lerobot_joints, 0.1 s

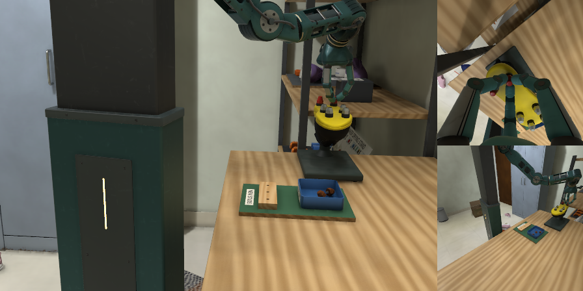R joints 50 42 61 40 -93 97, 486 -368 1013, 7 -7 -100, -80 -60 -1, 9, tips 0 -14 152, 10 6 151, -11 6 152. Torso joints 814. Base. Camera -880 -432 1207, 93 28 -25, 29 -96 1
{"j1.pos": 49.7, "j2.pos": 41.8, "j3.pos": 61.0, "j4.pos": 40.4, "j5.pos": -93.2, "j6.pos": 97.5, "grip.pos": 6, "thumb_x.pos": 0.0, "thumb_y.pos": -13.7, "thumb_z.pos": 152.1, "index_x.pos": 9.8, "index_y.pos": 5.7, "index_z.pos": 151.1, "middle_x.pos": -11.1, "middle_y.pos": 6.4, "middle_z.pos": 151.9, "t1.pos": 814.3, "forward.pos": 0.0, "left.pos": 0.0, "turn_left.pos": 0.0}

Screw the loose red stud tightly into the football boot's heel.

{"j1.pos": 48.5, "j2.pos": 34.9, "j3.pos": 73.3, "j4.pos": 33.7, "j5.pos": -79.8, "j6.pos": 123.6, "grip.pos": 0, "thumb_x.pos": 0.0, "thumb_y.pos": -2.8, "thumb_z.pos": 147.1, "index_x.pos": -0.6, "index_y.pos": -0.3, "index_z.pos": 145.3, "middle_x.pos": 0.9, "middle_y.pos": -0.3, "middle_z.pos": 145.1, "t1.pos": 814.4, "forward.pos": 0.1, "left.pos": 0.0, "turn_left.pos": 0.0}
